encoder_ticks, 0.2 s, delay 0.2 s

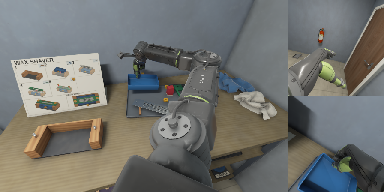R joints 67 98 -70 85 65 -62 52, 370 -702 112, 1 0 -100, 54 -84 1, 0, tips 16 40 124, 23 53 126, 4 52 124, -9 40 58, -21 40 53. L joints 127 60 -73 120 62 -98 123, 461 257 494, 78 -35 -52, -50 -84 -20, 96, tips 15 12 123, 21 -106 124, 4 -106 125, -13 -107 122, -28 -104 102. Torso joints 362. Base. Head -67 40. Camera 54 -80 521, 30 -70 -64, -92 -40 0
2815,3166,1253,3014,2787,1339,2639,0,16,40,124,23,53,126,4,52,124,-9,40,58,-21,40,53,3496,2731,1215,3419,2749,934,3448,96,15,12,123,21,-106,124,4,-106,125,-13,-107,122,-28,-104,102,362,0,0,2048,1289,2501

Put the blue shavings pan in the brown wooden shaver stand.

2846,3210,1317,3108,2866,1282,2495,0,19,72,109,20,35,117,5,42,118,-10,41,57,-21,40,52,3496,2731,1215,3419,2748,934,3448,96,15,12,123,21,-106,124,4,-106,125,-13,-107,122,-28,-104,102,362,0,0,2048,1289,2501
